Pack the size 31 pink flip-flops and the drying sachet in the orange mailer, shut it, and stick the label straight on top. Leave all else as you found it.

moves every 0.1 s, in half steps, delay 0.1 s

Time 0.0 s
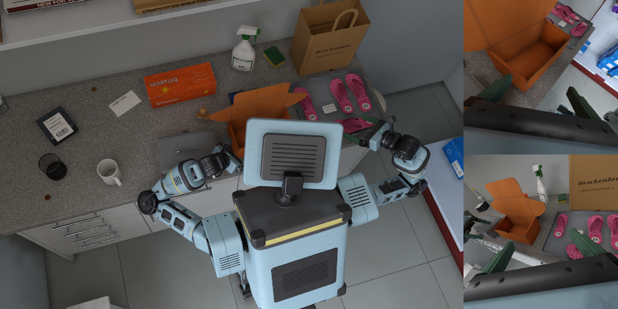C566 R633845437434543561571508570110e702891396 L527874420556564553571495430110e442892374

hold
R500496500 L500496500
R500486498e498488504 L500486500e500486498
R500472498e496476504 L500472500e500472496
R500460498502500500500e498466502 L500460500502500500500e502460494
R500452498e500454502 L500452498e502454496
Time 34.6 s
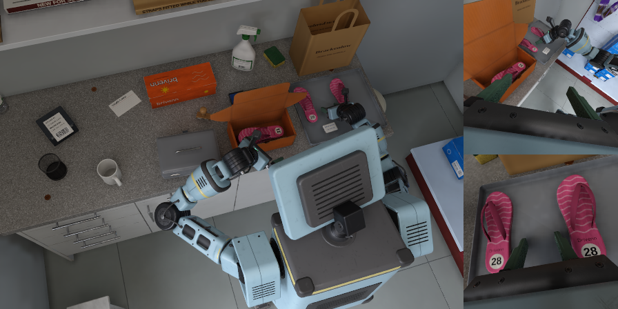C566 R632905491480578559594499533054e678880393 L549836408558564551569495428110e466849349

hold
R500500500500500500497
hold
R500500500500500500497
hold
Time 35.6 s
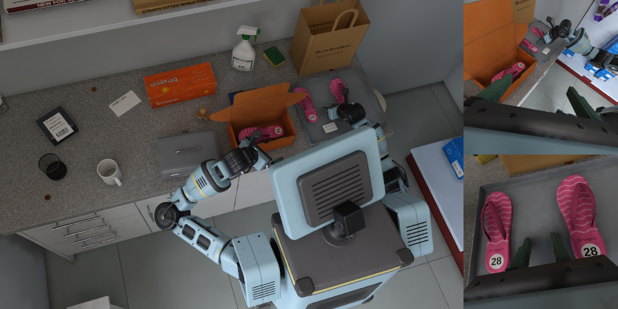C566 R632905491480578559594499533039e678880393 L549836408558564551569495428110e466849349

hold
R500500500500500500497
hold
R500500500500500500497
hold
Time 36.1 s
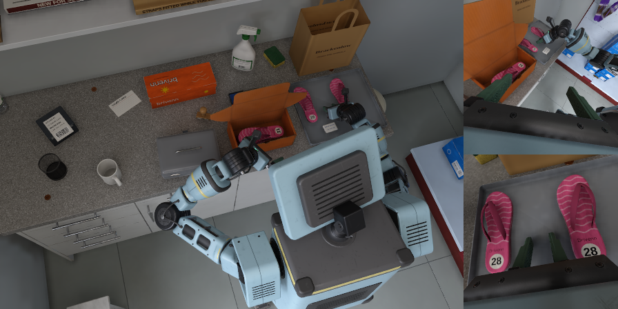C566 R632905491480578559594499533030e678880393 L549836408558564551569495428110e466849349

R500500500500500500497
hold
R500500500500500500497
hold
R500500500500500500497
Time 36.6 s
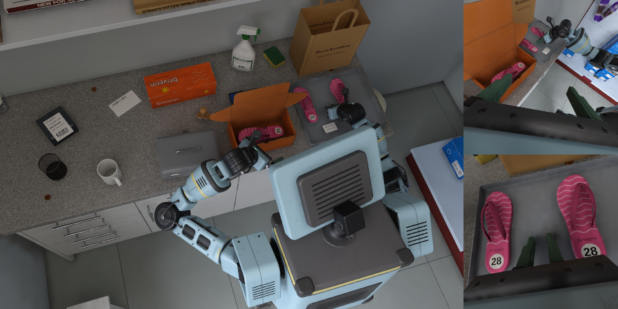C566 R632905491480578559594499533024e678880393 L549836408558564551569495428110e466849349

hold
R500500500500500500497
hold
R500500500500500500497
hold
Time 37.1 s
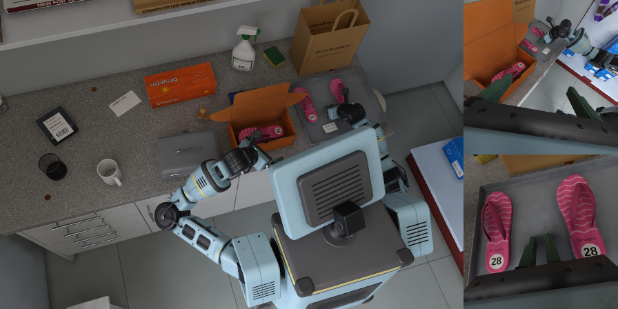C566 R632905491480578559594499533015e678880393 L549836408558564551569495428110e466849349

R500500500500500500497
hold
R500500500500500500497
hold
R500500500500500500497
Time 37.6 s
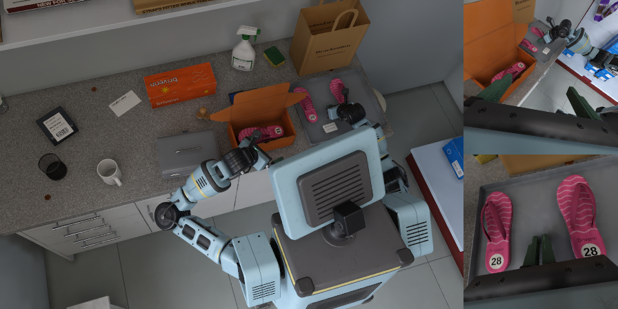C566 R632905491480578559594499533007e678880393 L549836408558564551569495428110e466849349

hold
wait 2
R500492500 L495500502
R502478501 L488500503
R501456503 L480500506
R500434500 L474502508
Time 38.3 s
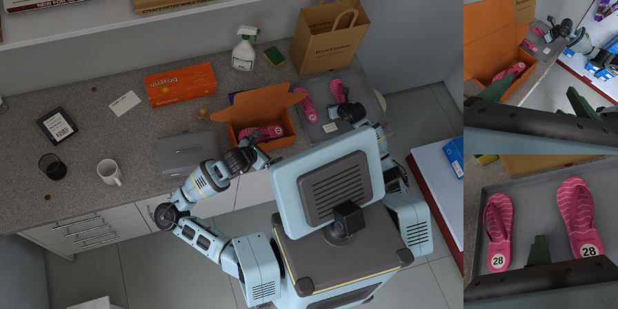C566 R632902491480578559594499533000e678878394 L547836408558564551569495428110e465849347

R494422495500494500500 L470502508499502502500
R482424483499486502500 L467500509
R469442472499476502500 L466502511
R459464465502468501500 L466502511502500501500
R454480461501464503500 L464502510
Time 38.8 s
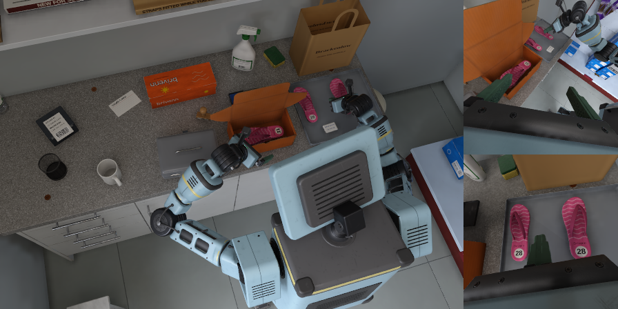C566 R627883487471578555589500545000e680873398 L539836411558564550568495427110e462849342

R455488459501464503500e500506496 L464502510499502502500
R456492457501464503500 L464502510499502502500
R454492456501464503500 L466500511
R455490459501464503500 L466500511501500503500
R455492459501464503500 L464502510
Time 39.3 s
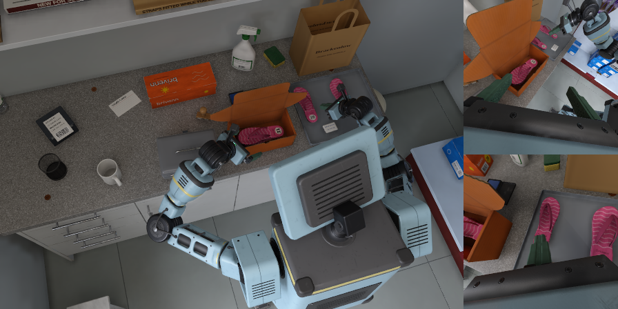C566 R614880475453577543568501573000e681874397 L529836414558565550567496426110e459848338

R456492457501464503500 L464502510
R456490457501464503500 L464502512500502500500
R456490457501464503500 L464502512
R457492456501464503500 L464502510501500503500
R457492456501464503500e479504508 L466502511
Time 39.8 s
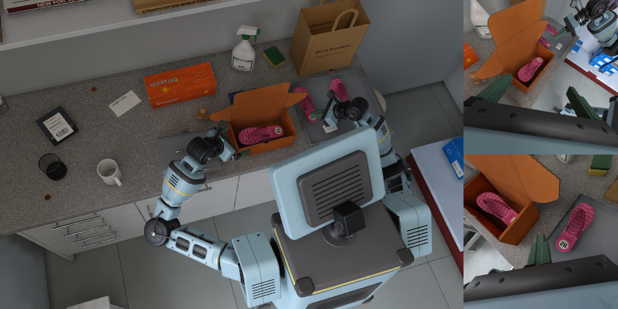C566 R602878464439575525540502592000e678873398 L519837416558565549567497426110e458848335

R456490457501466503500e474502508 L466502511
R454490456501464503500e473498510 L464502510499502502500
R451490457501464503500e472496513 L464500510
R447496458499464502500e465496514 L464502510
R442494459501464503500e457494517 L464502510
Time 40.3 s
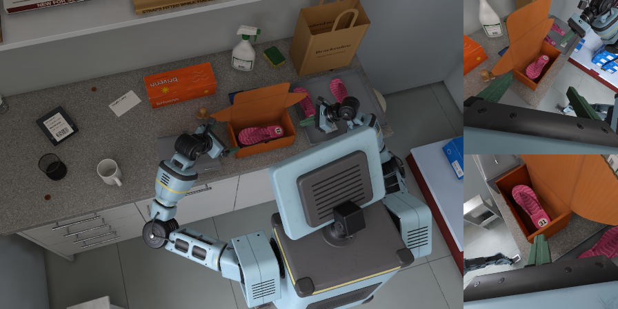C566 R589876452432574503506502600000e670873402 L509838419557566548566498425110e457847334

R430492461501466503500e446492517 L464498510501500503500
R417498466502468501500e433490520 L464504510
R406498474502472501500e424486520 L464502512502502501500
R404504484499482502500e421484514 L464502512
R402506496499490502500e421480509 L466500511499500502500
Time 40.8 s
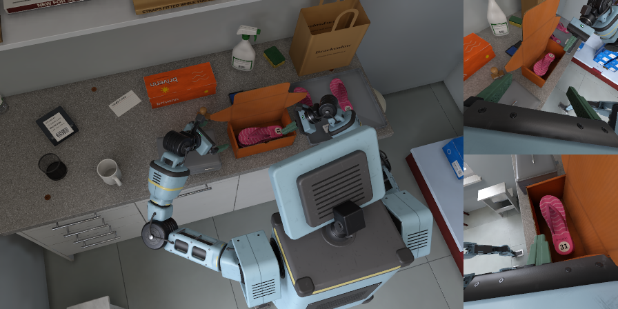C566 R566875443433572483477501597000e652870406 L499838422557566548565499424110e456846333

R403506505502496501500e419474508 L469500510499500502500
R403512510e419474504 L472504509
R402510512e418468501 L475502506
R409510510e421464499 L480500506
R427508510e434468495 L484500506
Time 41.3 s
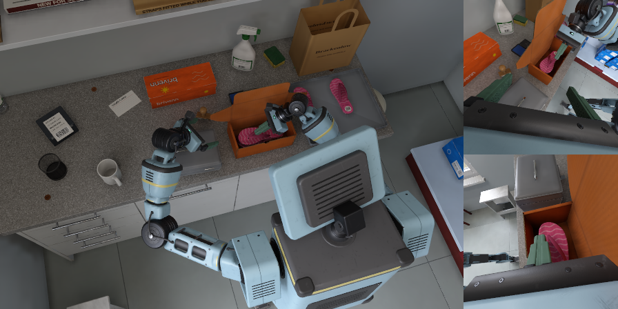C566 R539877445433572481473501596000e629861407 L492838424557567548565499424110e456845334

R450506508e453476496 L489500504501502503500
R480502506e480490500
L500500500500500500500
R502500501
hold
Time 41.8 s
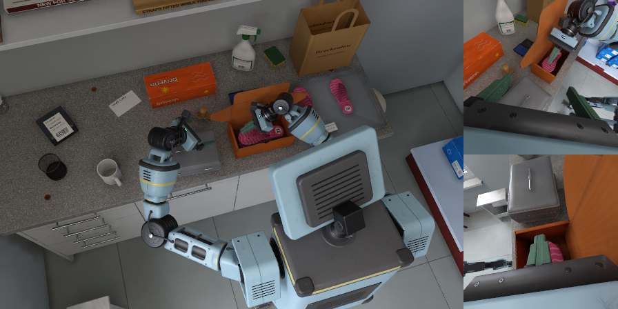C566 R531879446433572482474500597000e623858407 L490838425557567548564500423110e456844334

R517498501500500500540
R549494503500500500540
R579490506500500500540
R594486506500500500540
R599486506500500500540
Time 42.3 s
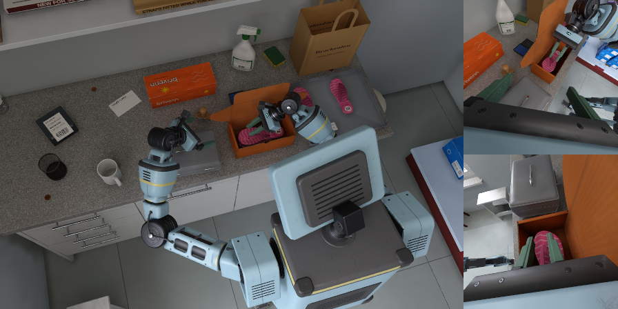C566 R540877447433572482474500597033e632861408 L489838425557567548564500424110e456844334

R599488506498502499535e575522500
R600490507498506499500e576524494
R600496509500514500500
R594500511499524502500
R588504510499530502500
